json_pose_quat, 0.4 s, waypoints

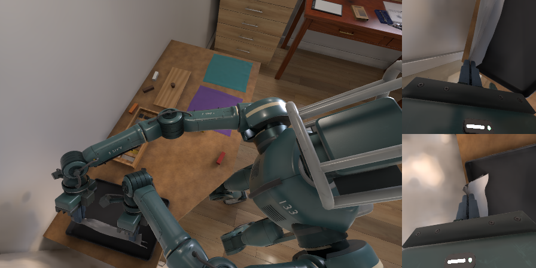R 705 -86 119, 30 52 -80, -40 -69 -60, 3. L 543 11 122, 30 53 -79, -40 -68 -61, 2. Base. Camera 370 64 808, -16 -45 -88, -97 26 5
{"right": {"position": [0.705, -0.086, 0.119], "rotation": [0.307, -0.916, 0.246, -0.084], "gripper": 0.003}, "left": {"position": [0.543, 0.011, 0.122], "rotation": [0.312, -0.914, 0.248, -0.081], "gripper": 0.002}, "base": [0.000, 0.000, 0.000]}

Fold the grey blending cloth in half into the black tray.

{"right": {"position": [0.697, -0.099, 0.097], "rotation": [0.299, -0.918, 0.247, -0.082], "gripper": 0.000}, "left": {"position": [0.536, -0.002, 0.101], "rotation": [0.306, -0.916, 0.248, -0.079], "gripper": 0.000}}
